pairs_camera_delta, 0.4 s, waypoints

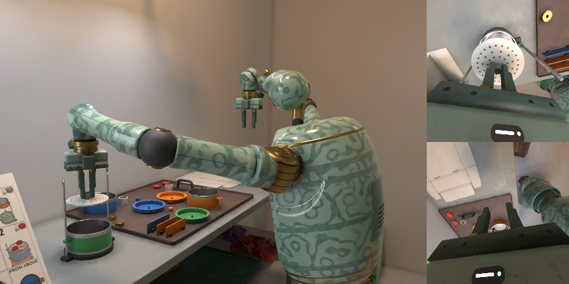R 159 -75 1632, -1 99 14, 86 7 -50, 36. L -355 146 1027, -1 99 13, 87 -6 49, 14. Base. Camera 462, 1 -99 -14

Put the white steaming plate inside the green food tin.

R: position x=+0 y=+0 z=+0 | L: position x=+0 y=+65 z=+9 rotation rx=+0.2 ry=+0.0 rz=+0.1 grip=-14 | base forward=+0 left=+0 turn_left=+0.0
